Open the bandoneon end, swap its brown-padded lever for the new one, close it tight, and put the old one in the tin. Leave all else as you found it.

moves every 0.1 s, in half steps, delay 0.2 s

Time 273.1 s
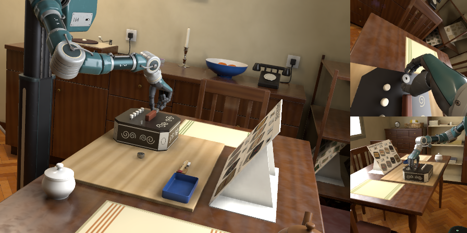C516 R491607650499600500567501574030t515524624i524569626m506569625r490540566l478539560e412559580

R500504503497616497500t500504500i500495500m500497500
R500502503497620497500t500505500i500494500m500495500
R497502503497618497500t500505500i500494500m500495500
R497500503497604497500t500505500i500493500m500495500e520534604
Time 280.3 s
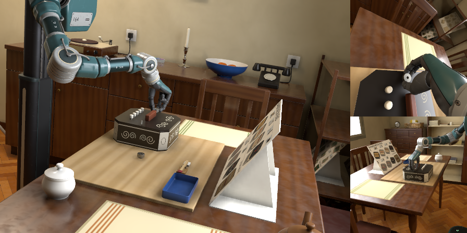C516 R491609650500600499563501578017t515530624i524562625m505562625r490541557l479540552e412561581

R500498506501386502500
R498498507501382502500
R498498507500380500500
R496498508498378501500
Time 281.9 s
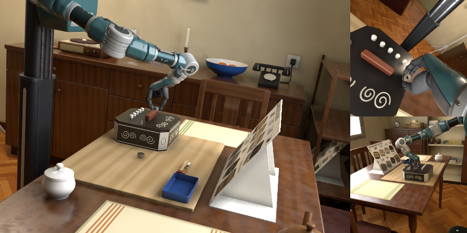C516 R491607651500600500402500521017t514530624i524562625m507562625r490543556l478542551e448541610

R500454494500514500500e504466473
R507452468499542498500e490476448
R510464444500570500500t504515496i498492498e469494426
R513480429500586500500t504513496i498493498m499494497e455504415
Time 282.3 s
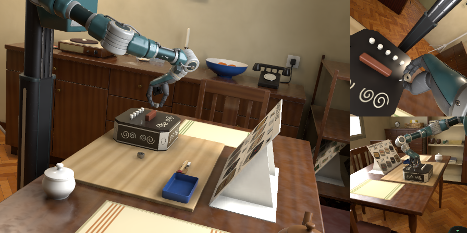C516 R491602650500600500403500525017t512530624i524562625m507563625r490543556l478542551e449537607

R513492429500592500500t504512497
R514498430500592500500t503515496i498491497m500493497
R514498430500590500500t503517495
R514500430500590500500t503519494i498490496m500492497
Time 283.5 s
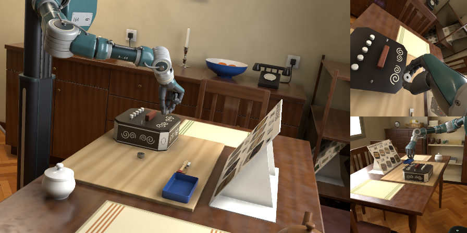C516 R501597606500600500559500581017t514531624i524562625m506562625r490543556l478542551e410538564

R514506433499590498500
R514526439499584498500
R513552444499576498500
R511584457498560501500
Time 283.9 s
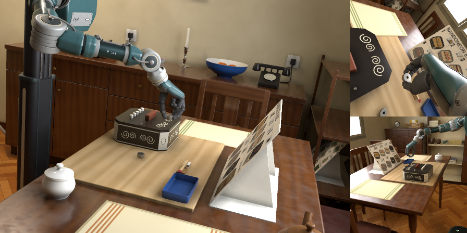C516 R504598590500600500597500526017t514531624i524562625m506562625r490543556l478542551e403536560

R507604471498542501500
R503606485497524500500
R500594494497512500500
R498568501
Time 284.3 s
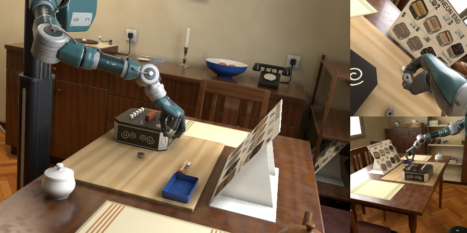C516 R507614580500600501598500481017t514531624i524562625m506562625r490543556l478542551e404545565

R498544504t502514496i498492498m500494498e510514515
R498524501t501505499i499497499m500498499
R500512503t500499500i500501500m500501500
Rt500499500i500501500m500501500
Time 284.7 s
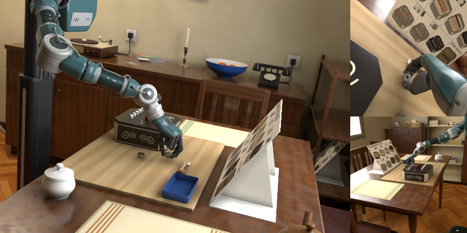C516 R507629579500600500597500476017t514530624i524562626m506562625r490543556l478542551e406552570

Rt500498500i500502500m500502500
R498498501t500498500i500502500m500502500
Rt500495500i500506500m500506500r500499501l500499501
Rr500500503l500500503
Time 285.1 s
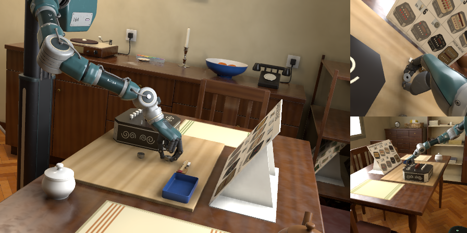C516 R507631579500600500597500476021t514528624i524564626m506564625r490543556l478542551e406553571

Rt501497500r500498506l500499504
Rr500499503l501498506
R500492503r500497504
R500472503r500498504l500500502
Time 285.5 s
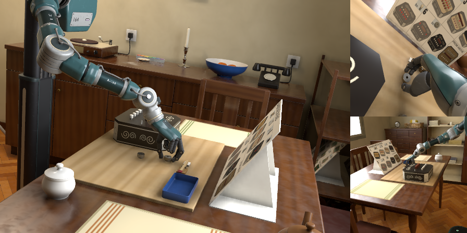C516 R507631579500600500597500476031t514524624i524570626m506570625r490542559l478541554e406553571

R498446504l500500502
R496414508m501500500
R491394518t500499500m501501500r500501501
R487386532r500501501e488456471
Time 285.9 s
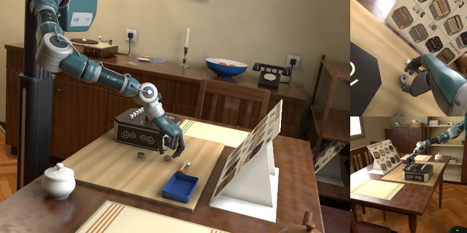C516 R507625579500600500597500476032t515524624i524570626m506570625r490539564l478540558e405551569

R480400551500502500500e492464478
R471426577e495482488
R462456598
R458480609501502502500
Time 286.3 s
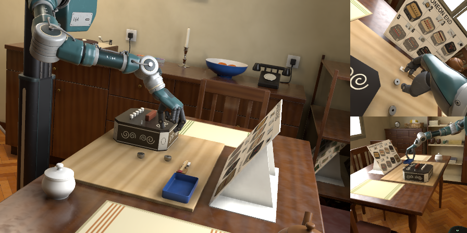C516 R505603585501600500597499475033t515523624i524570626m507571625r490540566l478540559e402542563

R456496613
R454502612
R455504608500502500500
R461510596e525526529
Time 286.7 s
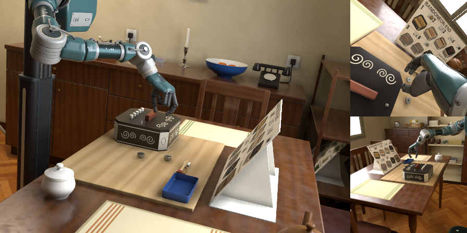C516 R496597606501600500597499474033t515523624i524570626m507571625r490540566l478540559e403545564

R469516578e520524527
R480518548
R489520525
R495516510
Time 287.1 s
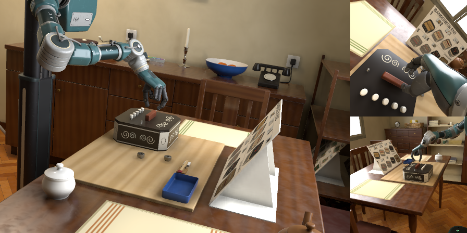C516 R488599626501600500596499473033t515523624i524570626m507571625r490540566l478540559e407552570

R498510504
hold
R500500503
hold
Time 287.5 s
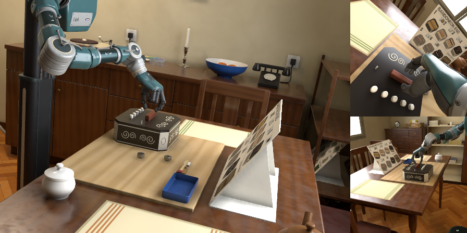C516 R486602629501600500596499473033t515523624i524570626m507571625r490540566l478540559e407554572

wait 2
R503510500498502501500
R504522499
R500526500
R498524501t500503500i499495500m500497500
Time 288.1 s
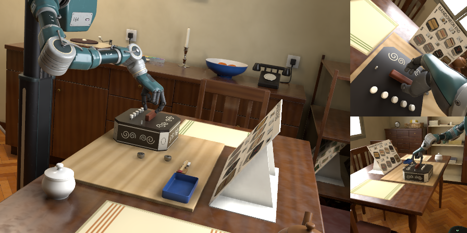C516 R487604629500600500596500472033t515523624i524570626m507571625r490540566l478540559e407555572

R498518501t500505500i499493500m500495500
R500510503500500500500t500505500i500493499
Rt500505500i500493499m500495500
Rt500504500i500494500m500495500
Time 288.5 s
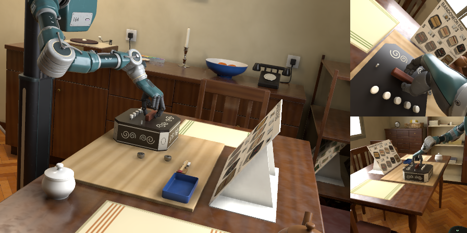C516 R487609629500600500596500472025t515526624i523565626m507568625r490540566l478540559e406556574

Rt500504500m500495500
Rt500504500i500501500m500495500
Rt500499500m500495500
Rt500502499i500496499m500499499
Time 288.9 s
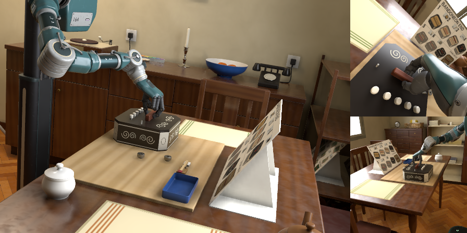C516 R487609629500600500596500472016t515530625i524561626m507562625r490540566l478540559e406557574

Rt500506498i499493499m499498498
Rt501511497i499492498m499496497r500500497l501500498
Rt501513497i499493498m499495498
Ri499493498r500500497l501501497
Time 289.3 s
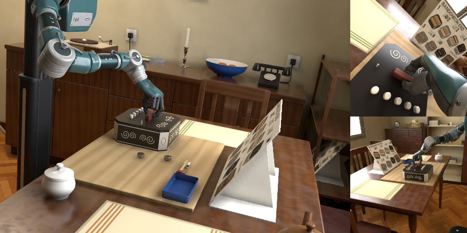C516 R487609629500600500596500472015t515531624i524560626m506561625r490540566l478540559e406557574

Rr500500497
Rt501511497l501500498
Ri498492497r500500497l500500498
hold
Rr500501497l500500498
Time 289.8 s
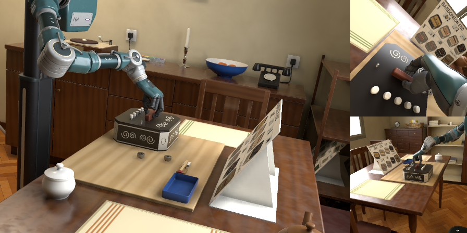C516 R487609629500600500596500472014t515532624i524560626m506561625r490540561l479540555e406557574

R500502503
Rr500501498l500501498
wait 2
R500490503r500501499l500501498
R500478503
R500470503500500500500
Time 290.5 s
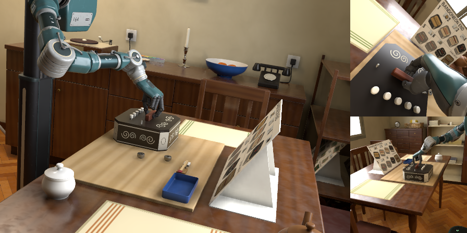C516 R487609629500600500596500472013t515531624i523560626m506560625r490541557l478541552e406557574

R498466501r499501499e508482491
R500458503
R500452503
R500458503
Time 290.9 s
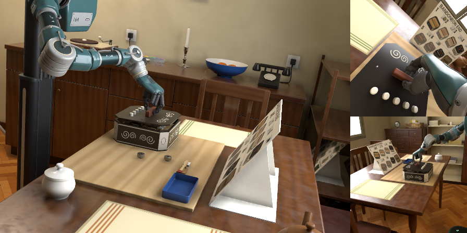C516 R487604629500600500596500472014t515531624i523560626m506560625r490542556l478542551e407555573

R500470503
R500482503
R500488503
hold
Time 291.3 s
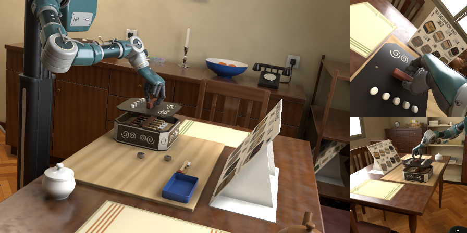C516 R487596629500600500596500472014t515531624i523560626m506560625r490543556l478542550e409552572

R500496503
hold
hold
R483498486
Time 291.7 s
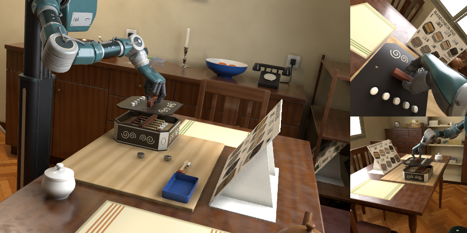C516 R487595629500600500596500472014t515531624i523560626m506560625r490543556l478542550e409551571

R466498469
R454498455
R449498449500500503500e440474459
R448498447e435468460
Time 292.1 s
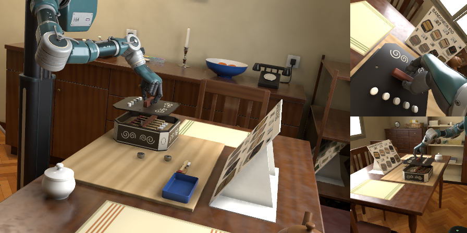C516 R483595624500600500596500472014t515531624i523560626m506560625r490543556l478542550e405551569

R449496446e429468463
R448498447501502502500e426468468
R448498447e426462471
R448498447
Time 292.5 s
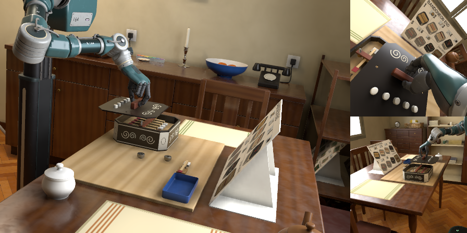C516 R472594612499600500596501472014t515531624i523560626m506560625r490543556l478542550e391545560

R448498447498500501500
R448496447500500503500
R448498447t500512497m500497499
R449502446
